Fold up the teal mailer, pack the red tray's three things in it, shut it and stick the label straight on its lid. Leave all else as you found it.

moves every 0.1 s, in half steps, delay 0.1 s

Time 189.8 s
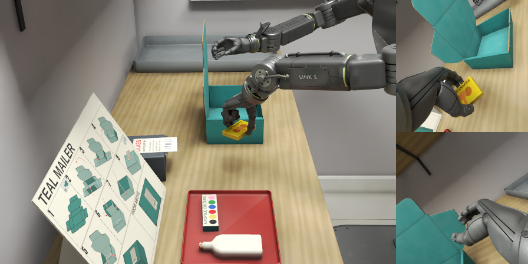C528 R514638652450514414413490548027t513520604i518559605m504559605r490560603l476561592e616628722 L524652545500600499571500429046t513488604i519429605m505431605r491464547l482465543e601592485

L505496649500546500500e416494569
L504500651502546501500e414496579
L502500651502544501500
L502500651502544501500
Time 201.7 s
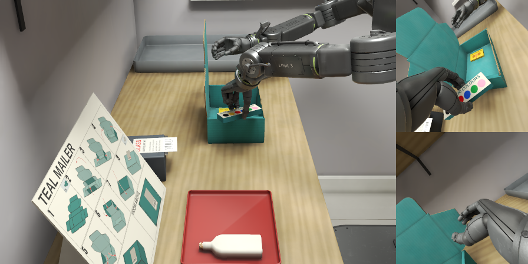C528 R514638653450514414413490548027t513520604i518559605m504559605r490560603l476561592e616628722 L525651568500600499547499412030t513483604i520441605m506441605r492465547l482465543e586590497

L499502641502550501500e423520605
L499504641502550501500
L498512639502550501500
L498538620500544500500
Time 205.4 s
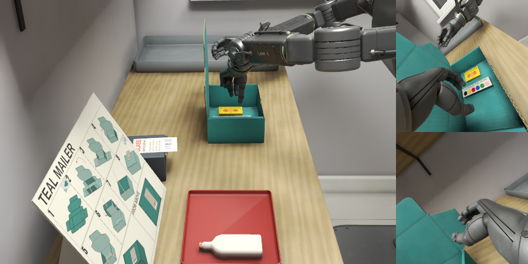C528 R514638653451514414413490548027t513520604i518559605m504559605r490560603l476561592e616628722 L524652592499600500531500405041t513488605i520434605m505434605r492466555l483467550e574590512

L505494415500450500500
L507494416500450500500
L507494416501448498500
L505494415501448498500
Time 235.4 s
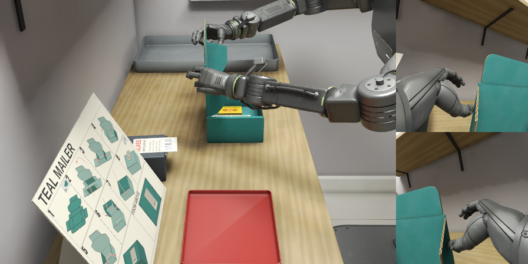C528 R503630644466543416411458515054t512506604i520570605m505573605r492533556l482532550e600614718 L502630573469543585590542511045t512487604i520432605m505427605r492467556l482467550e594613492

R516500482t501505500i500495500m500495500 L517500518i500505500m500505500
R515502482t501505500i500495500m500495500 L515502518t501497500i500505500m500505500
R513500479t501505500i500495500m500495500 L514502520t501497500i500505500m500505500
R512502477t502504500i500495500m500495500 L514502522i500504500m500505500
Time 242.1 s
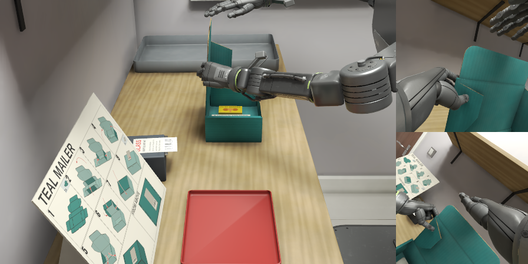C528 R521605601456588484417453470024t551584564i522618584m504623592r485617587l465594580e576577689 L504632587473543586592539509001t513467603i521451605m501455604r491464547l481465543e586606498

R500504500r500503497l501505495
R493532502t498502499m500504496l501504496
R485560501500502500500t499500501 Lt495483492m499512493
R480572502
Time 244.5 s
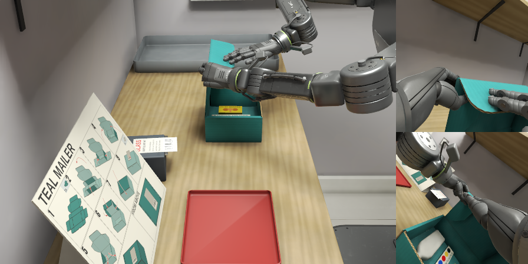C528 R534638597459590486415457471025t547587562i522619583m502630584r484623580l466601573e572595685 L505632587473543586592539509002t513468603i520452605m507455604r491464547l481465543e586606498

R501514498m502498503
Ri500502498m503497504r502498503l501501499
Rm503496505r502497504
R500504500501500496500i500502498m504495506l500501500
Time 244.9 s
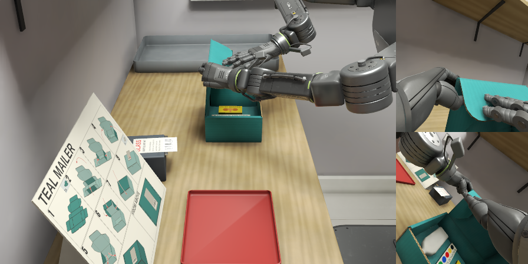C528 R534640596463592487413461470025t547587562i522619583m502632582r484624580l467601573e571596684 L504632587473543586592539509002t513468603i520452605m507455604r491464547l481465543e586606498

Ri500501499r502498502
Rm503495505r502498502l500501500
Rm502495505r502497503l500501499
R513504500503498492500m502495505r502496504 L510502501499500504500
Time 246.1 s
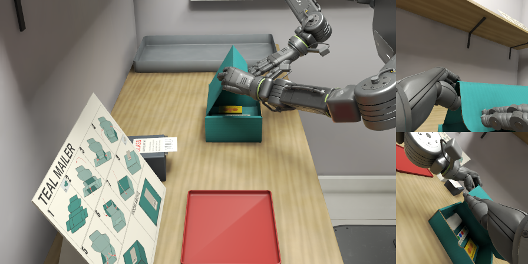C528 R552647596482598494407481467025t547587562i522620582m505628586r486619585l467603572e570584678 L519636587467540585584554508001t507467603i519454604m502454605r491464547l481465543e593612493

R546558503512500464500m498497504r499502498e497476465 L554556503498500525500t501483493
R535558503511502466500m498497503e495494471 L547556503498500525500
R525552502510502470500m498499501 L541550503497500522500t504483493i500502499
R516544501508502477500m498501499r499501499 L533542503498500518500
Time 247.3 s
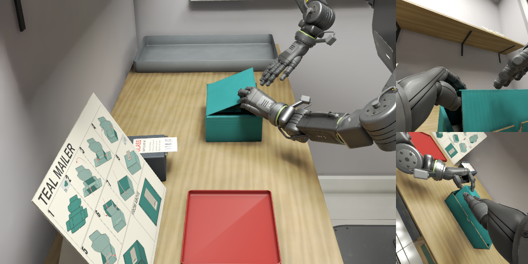C528 R565645605509600503406509466025t547587562i522620582m504629585r485622581l467603572e574572680 L531650587458533585570571506000t505468603i519457603m505453605r491464547l481465543e598624493

R451480583484464511500r500500501
R446500579480460514500 Lt509480491
R444510574480458514500
R442512573480458514500r500500499 Lt510479491m498519488
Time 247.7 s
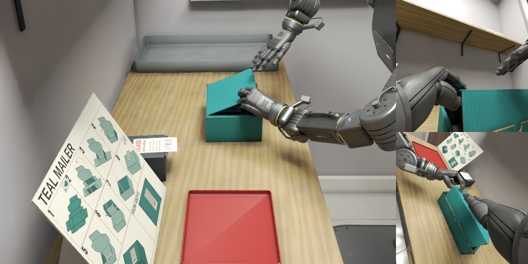C528 R557641618503600494415500447025t547587562i522620582m504629585r485622582l467603572e585575702 L531650587458533584570571506000t506468603i519457603m506453605r491464547l481465543e598624492

R442514573480458514500r500501498
R440514573480458514500
R440514573480458516500r500501499 Lt511479491
R436512571479460518500e535548535
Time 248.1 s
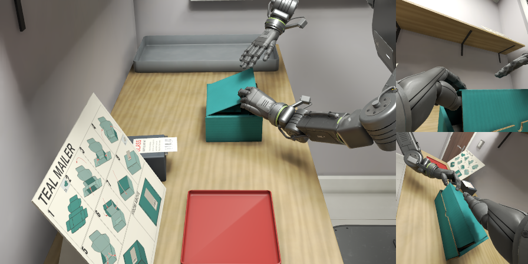C528 R547644629499599484430488429025t547587562i522620582m504629585r485621583l467603572e596581715 L531650587458533585570571506000t506468603i519457603m506453605r491464547l481465543e598624492

R433512573479460518500
R445510562482466515500r500502498 Lt512479491m498519489
R467504542488476511500
R487500519
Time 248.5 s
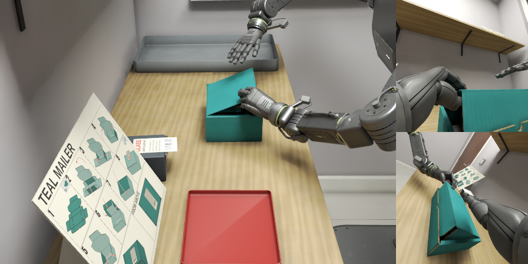C528 R537646639496596473448475419025t547587562i522620582m504629585r485622582l467603572e601591720 L531650587458533584570571506000t506468603i519457603m506453605r491464547l481465543e598624492

Lt513478491m498519488
Li500501500m498521487
hold
Lt513478490m498519488
hold
Rt500498502i500497504m500493507
Rt499493509i501488511m500459521r501476517l500493507 Lt514478490i500501499m498521487
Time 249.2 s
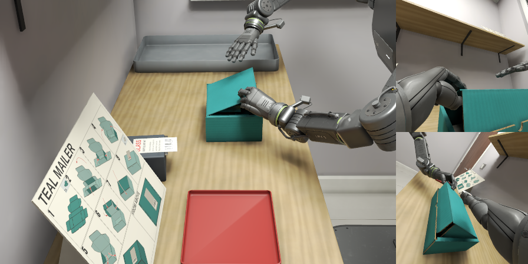C528 R536646640495596471451473417025t547587562i522620582m504629585r485622582l467603572e602594721 L531650587458533585570571506001t507468603i519457604m506453605r491464547l481465543e598624492

Rt494487513i502483515m500418507r504431515l505461517
Rt486483514i502480515m500415466r506412481l512433498
Rt483485511i501484509m501447449r506436450l513438469 Lm498519488
Rt487493504i500490505l515469458 Lt515477489
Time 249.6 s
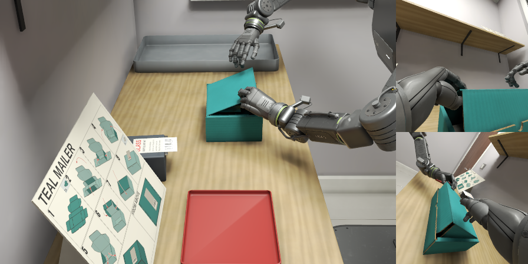C528 R536646640495596471451473417000t540575576i524605596m504549594r489556597l467563588e602594721 L531650587458533585570571506001t507468603i519457603m506453605r491464547l481465543e598624492

Rt494497500m500499486l506494474
Rt498498499i500497501m500500496r500501495l500500491
R502502501t500497501r500501498l500500497 Lt512483493i500501500m498515492
R500514506500496500500t500497500m500500499 Lt504494499i500501500m499505498
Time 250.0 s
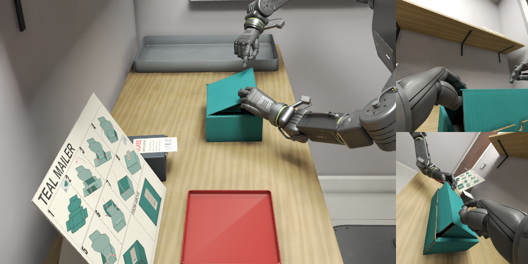C528 R536646640495596471451473417000t528568579i524594601m505534555r492531550l482531547e602594721 L531650587458533585570571506001t508468603i519457603m506453605r491464547l481465543e598624492

R499526510500494500500t500499500 Lt499501500i500499500m499500500
R501528509500494500500 Lt499501500m499498500
R504524506 L500500494t500502500i500498500m500498500
R506514502 L499502458500498500500t501502500i500497500m500498500
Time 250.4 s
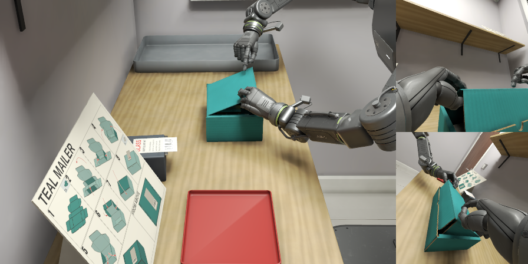C528 R536649641496596471453473416000t528566579i524592602m505534554r492532549l482531546e601596721 L531650587458534584570571506004t507470604i519455604m506451605r491464547l481465543e598624492

L498502417497492501500t501502500i500496500m500497500
L487504394491482503500t501501499i500497500
L474504396484474505500i500499500m500499499
L460504417477468507500t502501500i500499501m499499500r500500502l500500501
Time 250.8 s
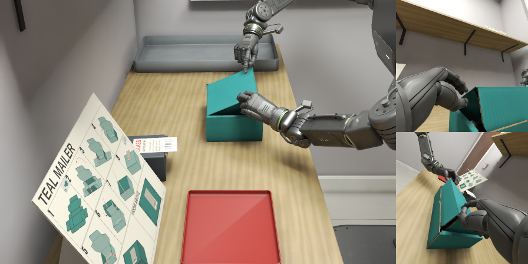C528 R536651642496596471454473416000t528566579i524592602m505534554r492532549l482531546e602597721 L530651577455535582570571508011t508473604i519452604m506447606r491464547l481465543e603621488

R502502501 L452502435472466508500t503501501i500498501r500502505l501502503
R504508501 L449502451470464507500t504501501i500497501r500501503l501502505e493492502
R508516501 L447502457470462507500i500497501r500502505l501501503e485496508
R513526500 L448502461470462509500r500501504e480496510
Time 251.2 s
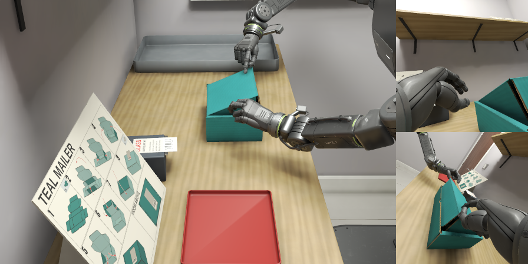C528 R536651642496596471453473416000t528566579i524593602m505534554r492532549l482531546e602597721 L522652565440543567565575510014t510474604i519449605m505447605r491465551l482466546e606619486

R515536499 L447502463468462508500l500500501
R515540499i500498501 L447502463468464506500
R513542498 L447502463468464506500r500500501l500500501
R511540499 L445502463470462507500l500500501
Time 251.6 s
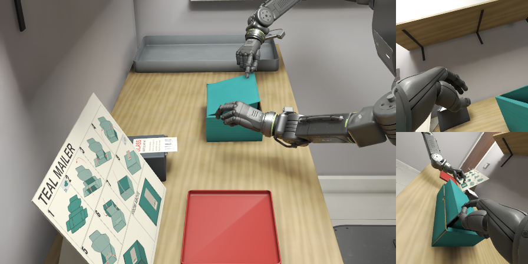C528 R538656642496596471454473416000t528566579i524593601m505534554r492532549l482531546e602599722 L513653558427550546560579509015t512475604i519447605m505447605r491466554l482466548e603619488

R509538499i500498501 L445504463470462509500
R506532500i500498501 L444504464470462509500
R506526500 L446504465470464509500l501500501
R504520499 L446502465468464506500
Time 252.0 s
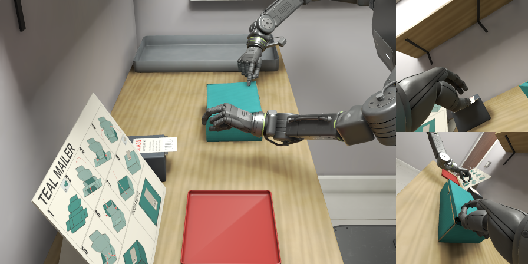C528 R539662642496596471453472416000t528566579i524593602m505534554r492532549l482531546e602602721 L503654551418553521555583507015t512475604i519447605m505447605r491466555l481466549e598620491

R504514499e495506496 L448502466470464507500
Re493500496 L464502475479474506500l500501501
R502504501i501499500
hold
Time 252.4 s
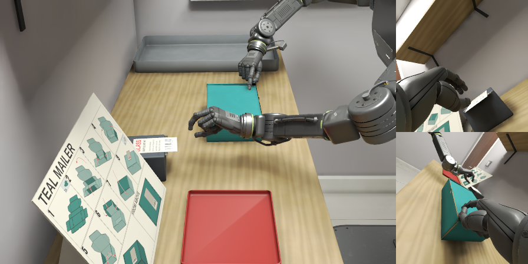C528 R540665642496596471453473416000t528566579i524593602m505534554r492532549l482531546e602603721 L496654545414551499551586504015t512475604i519447605m505447605r491466555l482466549e592622496

Ri501498500 L499498497
Ri501496501
hold
L494512500t501503500i500496500m500497500
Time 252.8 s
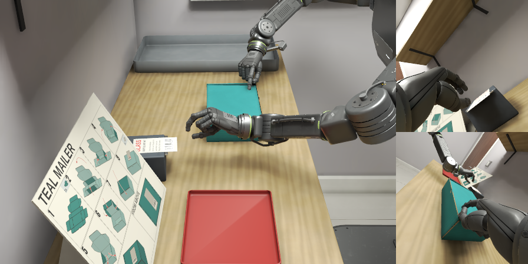C528 R540665642496596471454472416000t528566579i524594601m505534554r492532549l482531546e602603721 L494654544414550494550587503015t512475604i519447605m505447605r491466555l482467550e592623497

L480538497e481514525
R502500501500498500500i500496502 L465552497
L454546497
Ri500495502 L453528497t500501500
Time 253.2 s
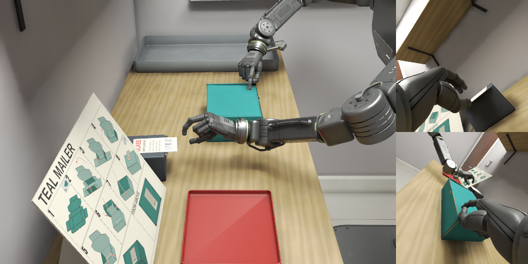C528 R540665642496596471454472416000t528566579i525593601m505534554r492532549l482531546e602603721 L491659544414550494550587503021t513477604i520444605m505444605r491466555l482467550e590624500

L459514497
L469504498
hold
Ri499495502
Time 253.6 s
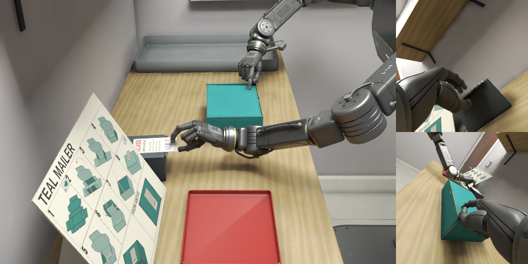C528 R539665642496595470454472416000t528566579i525593602m505534554r492532549l482531546e602603721 L484663543414550494550587503022t513478604i520444605m505444605r491466555l482467550e586626505

hold
hold
Lt500497500i500503500m500503500
Lt500495500i500505500m500505500
Lm500506500
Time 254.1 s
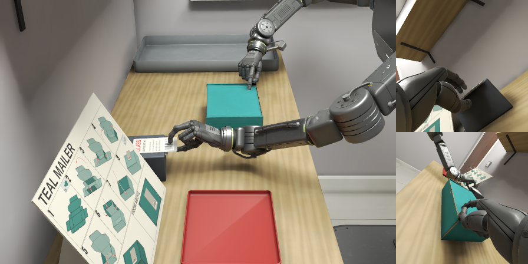C528 R540665642496595470454472416000t528566579i524593602m505534554r492532549l482531546e602603721 L483663543414550494550587503021t513477604i520444605m505444605r491466555l482467550e586626506

Lt500496500i500505500m500506500
Lt500496500i500505500m500506500
Ri500494501 Lt500496500i500505500m500506500
Lt500496500i500506500m500506500
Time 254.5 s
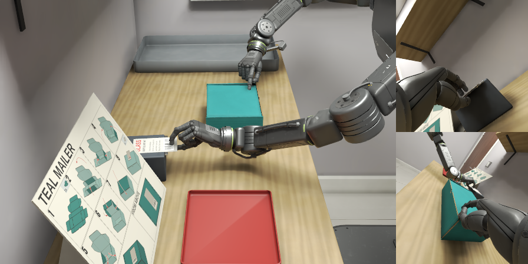C528 R540665642496595470454472416000t528566579i524593602m505534554r492532549l482531546e602603721 L483663543414550494550587503009t513472604i520450606m505451606r491466555l482467550e586626506

Lt500496500i500506500m500501499
Ri500494502 Lt500496500
Ri500493502 L502494501t500495500i500501499
L504484501t500494500
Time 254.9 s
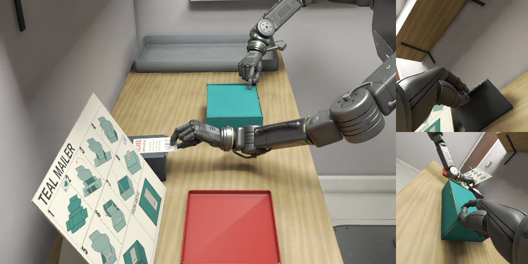C528 R540665642496595470454472416000t528566579i524592601m505534554r492532549l482531546e602603721 L483662543414550494550587503002t513469605i520455606m505454605r491466555l482467550e586626506

L506466500t500494498i499507498m500503499l501500499
L511450499t501489495i498510497m500506498r500500498l501500498
Ri499493502 L519430500t502487494i497512496m499508497
Ri499493503 L525412502i497509496m499506497r500500497l501500498
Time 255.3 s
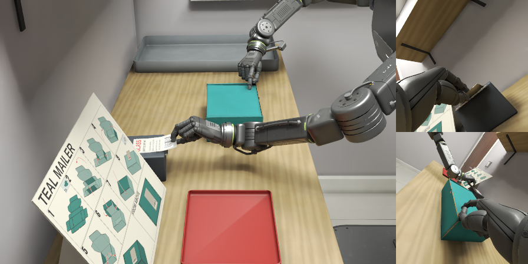C528 R539665642496595470454472416000t528566579i525591602m505534554r492532549l482531546e602603721 L483659543414550494550586504000t513466605i520457606m506455605r491466555l482467549e586625504

L527406503t502486495m499507497l501500498e514454465
Ri499494503 L525410502t502486494r500500498
R502502501i499495502 L518436502r500500498l500500498
L510462501
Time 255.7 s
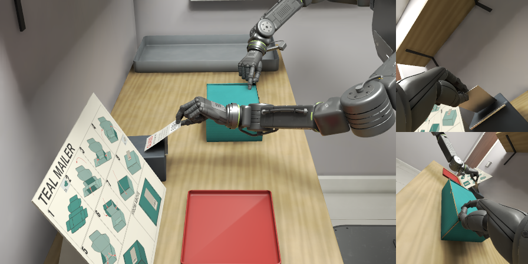C528 R540665642496595470454472416000t528566579i524591602m505534554r492532549l482531546e602603721 L487645544414550494550586504000t512466604i519458605m505456605r491467552l483467547e589618498

Ri500496501 Lr500500498l500500498
hold
Lr500499498l500499498
hold
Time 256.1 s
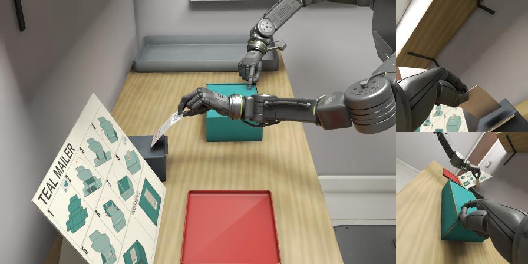C528 R540665642496595470454472416000t528566579i524592602m505534554r492532549l482531546e602604721 L488640544414550494550587503000t512466604i519458605m505456605r492467550l482467545e590616497

hold
L521478532
L541458567500502500500r500499499l500499499
L555448599
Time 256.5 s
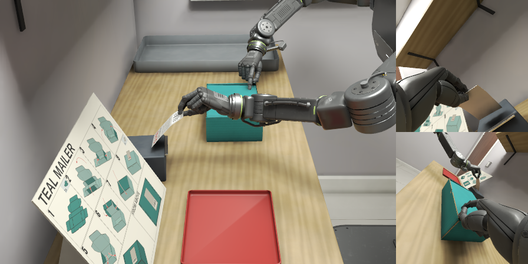C528 R540665642496595470454472416000t528566579i524592602m505534554r492532549l482531546e602604721 L489640544414550494550587504000t512466604i519458605m505456605r492466549l482466544e590616497

L564452612498504499500
L566466617e472524539
L569480620500504500500i498507497m500507496r500499499e475550549
L569490620500504500500e482576561
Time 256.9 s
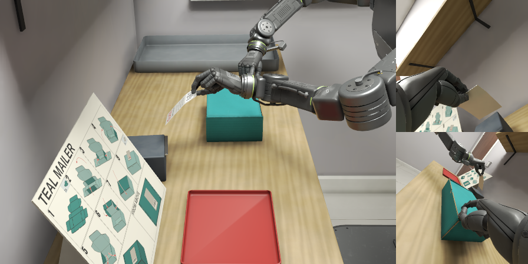C528 R540665642496595470454472416000t528566579i524592602m505534554r492532549l482531546e602604721 L498632561414550495550586502000t512466604i519458605m505456605r492465548l482465543e586616500

Ri499496501 L571496623500504500500e488596574
L569498622500504500500e494604587
L569500620e501608597
L569502620502504501500e512610609
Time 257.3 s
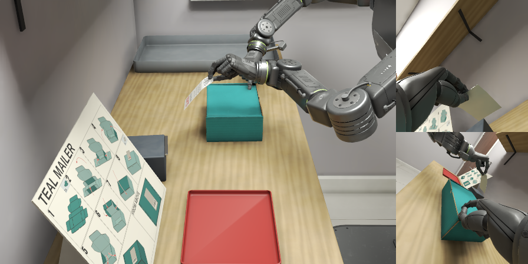C528 R540665642496595470454472416000t528566579i524592602m505534554r492532549l482531546e602603721 L508631581414551497551586501000t512466604i519458605m506457604r492464547l482465543e584630511

Ri500496502 L569504620e523608620
L569506616501504503500e536606624
L565508608e549596624
L554508590499502502500e550578608
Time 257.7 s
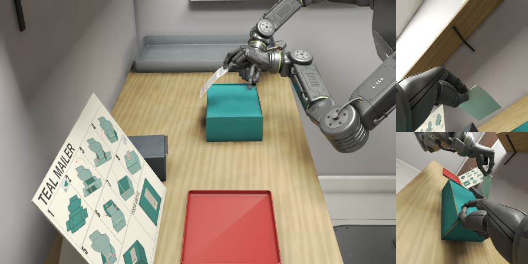C528 R540665642496595470454472416000t528566579i524593602m505534554r492532549l482531546e602603721 L519632601414550499550586500000t512466604i519458605m506457604r492464547l482465543e586647529

L542506571500502500500e547556587
L527504545e530534554
Le516518529
hold
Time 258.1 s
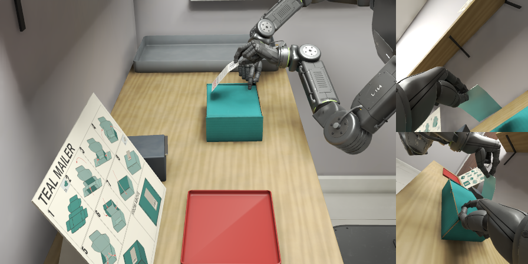C528 R540665642496595470454472416000t528566579i524593602m505534554r492532549l482531546e602603721 L526633614414550499550586500000t512466604i519458605m506457604r492464547l482465543e593658544

hold
Lt503486495i499507498m498507496
hold
hold
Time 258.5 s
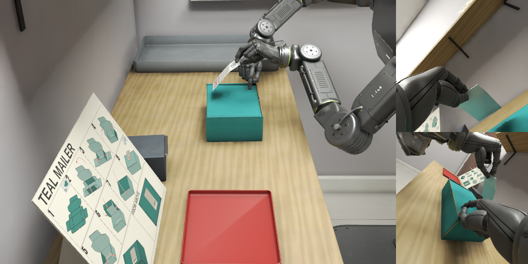C528 R540665642496595470454472416000t528566579i524593602m505534554r492532549l482531546e602604721 L527633615414550500550586500000t513465604i519457606m506457604r492464547l482465543e594659546

hold
L502498494
hold
hold
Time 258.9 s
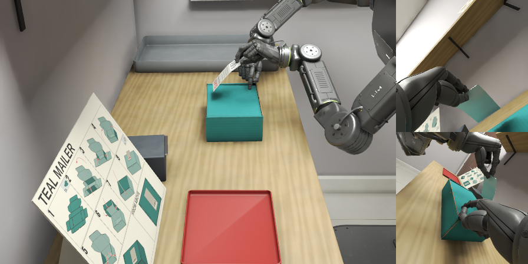C528 R540665642496595470454472416000t528566579i524593602m505534554r492532549l482531546e602604721 L527633615414550500550586500000t513466604i520458606m504457604r492464547l482465543e594659546

hold
Ri499495501 L501500498
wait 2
R503486499 L503522497504504499500e521514494
R501474498 L504542495509508499500e539526490
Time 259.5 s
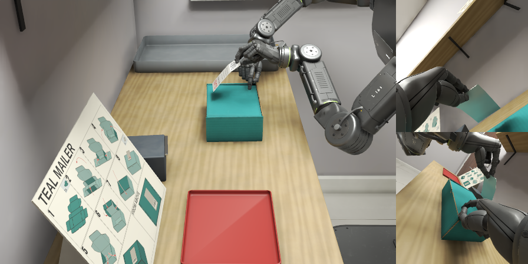C528 R540665642496595470454472416000t528566579i524592602m505534554r492532549l482531546e602604721 L527633615414550500550586500000t513466604i520458606m504457604r492464547l482465543e594659545

R492464499i499495501 L504546495e542526489
R483464501i500501500 L504538495506504500500
R472472501i501504499 L509528497
R465480503 L516526497
